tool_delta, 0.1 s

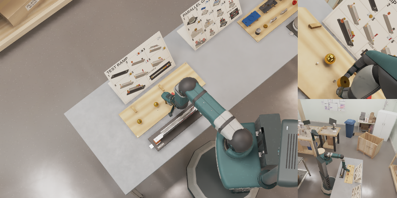R -58 2320 757, 2 100 2, -68 0 74, 12, tips 15 27 124, 15 65 125, 7 44 69. Base. Camera 2363, -7 95 32, 100 8 0

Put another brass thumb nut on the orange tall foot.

R501499448500500500488t501511497i502489497m500500498 B500500500
